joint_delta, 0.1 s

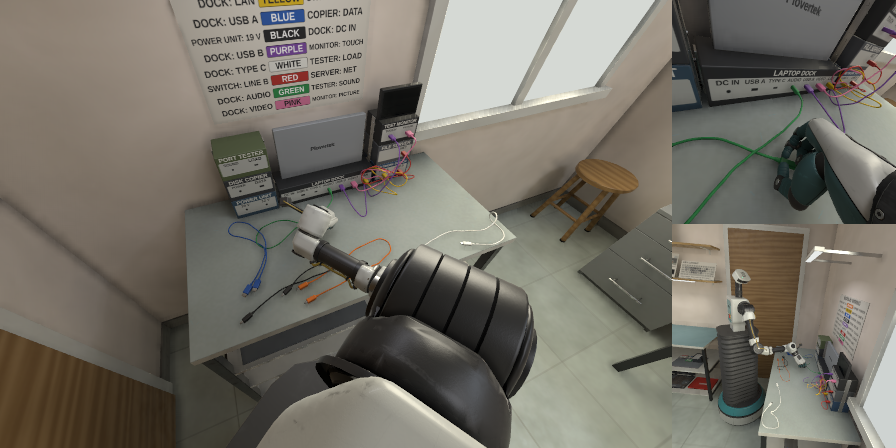R joints -1 30 88 -7 -69 96, 419 -514 811, 29 4 -96, 13 -99 0, 0, tips 17 36 106, 19 56 108, 7 45 62, -10 42 56, -22 42 51. Torso joints 396. Base. Head -56 48. Camera 40 -70 1496, 36 -55 -75, -83 -56 1

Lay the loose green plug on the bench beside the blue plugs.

R498499516488481529500t503520487i504480486m500500500r500499501l501499501 B500500500
